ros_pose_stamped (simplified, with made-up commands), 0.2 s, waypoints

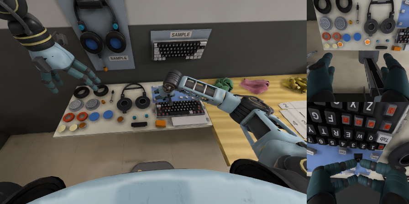R 528 -100 44, 36 6 -93, -15 99 0, 4, tips 19 -9 109, 19 11 110, -19 6 108, -19 -7 108. L 396 240 302, 0 0 -100, 0 -100 0, 112, tips 19 66 131, 19 -66 131, -19 -66 131, -19 66 131. Camera 126 -4 557, 57 -5 -82, -8 -100 0
right_pose: {position: {x: 0.5279, y: -0.1004, z: 0.0441}, orientation: {x: -0.074, y: 0.980, z: 0.015, w: 0.185}}
right_gripper: {position: 0.0037}
right_thumb: {thumb_x: 0.0185, thumb_y: -0.0089, thumb_z: 0.1093}
right_index: {index_x: 0.0186, index_y: 0.0110, index_z: 0.1098}
right_middle: {middle_x: -0.0186, middle_y: 0.0063, middle_z: 0.1078}
right_ring: {ring_x: -0.0186, ring_y: -0.0065, ring_z: 0.1079}
left_pose: {position: {x: 0.3961, y: 0.2404, z: 0.3017}, orientation: {x: 1.000, y: 0.001, z: -0.001, w: 0.001}}
left_gripper: {position: 0.1117}
left_thumb: {thumb_x: 0.0186, thumb_y: 0.0661, thumb_z: 0.1310}
left_index: {index_x: 0.0186, index_y: -0.0661, index_z: 0.1310}
left_middle: {middle_x: -0.0186, middle_y: -0.0661, middle_z: 0.1310}
left_ring: {ring_x: -0.0186, ring_y: 0.0661, ring_z: 0.1310}

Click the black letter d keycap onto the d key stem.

right_pose: {position: {x: 0.4849, y: -0.1219, z: 0.0455}, orientation: {x: -0.022, y: 0.983, z: 0.006, w: 0.181}}
right_gripper: {position: 0.0000}
right_thumb: {thumb_x: 0.0185, thumb_y: -0.0054, thumb_z: 0.1071}
right_index: {index_x: 0.0186, index_y: 0.0059, index_z: 0.1063}
right_middle: {middle_x: -0.0186, middle_y: 0.0045, middle_z: 0.1064}
right_ring: {ring_x: -0.0186, ring_y: -0.0047, ring_z: 0.1065}
left_pose: {position: {x: 0.3956, y: 0.2400, z: 0.3019}, orientation: {x: 1.000, y: 0.001, z: -0.001, w: 0.000}}
